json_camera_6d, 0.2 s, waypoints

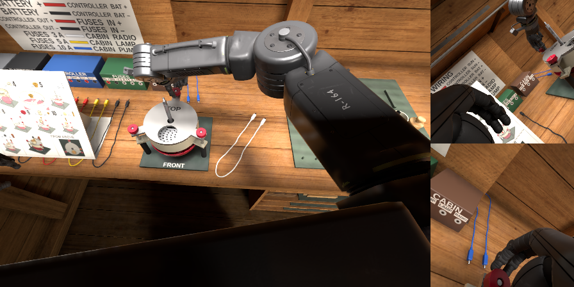R -133 -176 629, 0 50 87, 33 -82 47, 25, tips 9 20 104, 22 56 105, 5 60 106, -8 33 49, -19 34 44. L -477 72 431, 15 11 98, -33 94 -5, 32, tips 13 -17 105, 20 -62 105, 5 -61 105, -8 -34 56, -18 -33 50. Base. Camera 1442, 0 -50 -87
{"right": {"position": [-0.133, -0.176, 0.629], "rotation": [-0.945, -0.286, 0.158, 0.327, -0.819, 0.471], "gripper": 0.025, "thumb": [0.009, 0.020, 0.104], "index": [0.022, 0.056, 0.105], "middle": [0.005, 0.060, 0.106], "ring": [-0.008, 0.033, 0.049], "little": [-0.019, 0.034, 0.044]}, "left": {"position": [-0.477, 0.072, 0.431], "rotation": [0.931, 0.318, -0.181, -0.332, 0.942, -0.054], "gripper": 0.032, "thumb": [0.013, -0.017, 0.105], "index": [0.020, -0.062, 0.105], "middle": [0.005, -0.061, 0.105], "ring": [-0.008, -0.034, 0.056], "little": [-0.018, -0.033, 0.050]}, "base": [0.000, 0.000, 0.000]}

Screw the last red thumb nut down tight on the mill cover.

{"right": {"position": [-0.133, -0.177, 0.629], "rotation": [-0.946, -0.283, 0.158, 0.324, -0.820, 0.471], "gripper": 0.034, "thumb": [0.010, 0.015, 0.104], "index": [0.021, 0.062, 0.105], "middle": [0.005, 0.062, 0.106], "ring": [-0.008, 0.033, 0.051], "little": [-0.018, 0.034, 0.044]}, "left": {"position": [-0.477, 0.072, 0.431], "rotation": [0.931, 0.318, -0.181, -0.332, 0.942, -0.054], "gripper": 0.032, "thumb": [0.013, -0.017, 0.104], "index": [0.020, -0.062, 0.105], "middle": [0.005, -0.061, 0.105], "ring": [-0.008, -0.034, 0.056], "little": [-0.018, -0.033, 0.050]}, "base": [0.000, 0.000, 0.000]}
